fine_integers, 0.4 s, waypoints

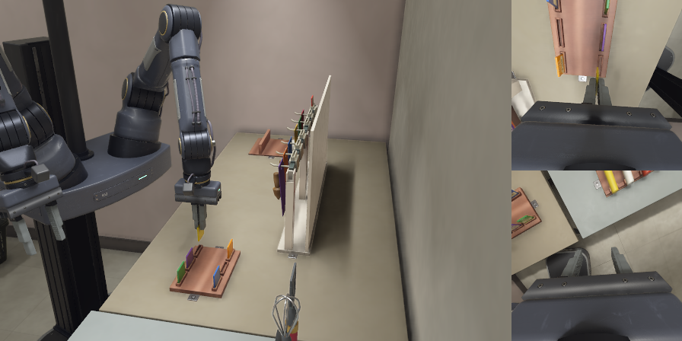R 366 -371 222, 25 0 -97, 1 -100 0, 54. L 428 17 93, 0 0 -100, -93 -37 0, 4. Base. Camera 1155 -795 717, -51 76 -40, 83 56 0
36570,-37070,22173,-31149,-152,-4021,5400,42830,1711,9349,-25989,17610,-5,398,0,0,0

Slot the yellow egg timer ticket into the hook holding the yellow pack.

36597,-37041,22185,-31164,-154,-4020,5400,43555,14057,17679,-25996,17612,35,542,-2,-6,-1
